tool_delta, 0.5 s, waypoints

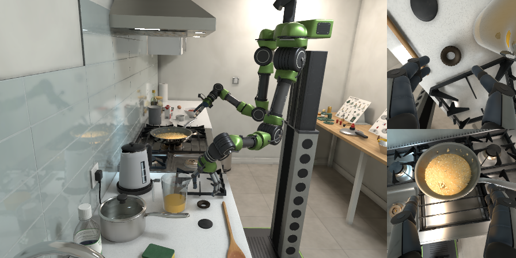R 28 450 1880, -66 75 4, 7 0 100, 126, tips 0 -75 146, 12 74 147, -12 74 147. L 67 600 1080, -5 100 -7, -85 -1 52, 81, tips 0 49 146, 12 -49 147, -12 -49 147. Base. Camera 685, 1 29 96, 100 -3 0

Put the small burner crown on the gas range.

R499501499500501498500 L505498512502489496497t500500500i500502499m500502499 B500500500
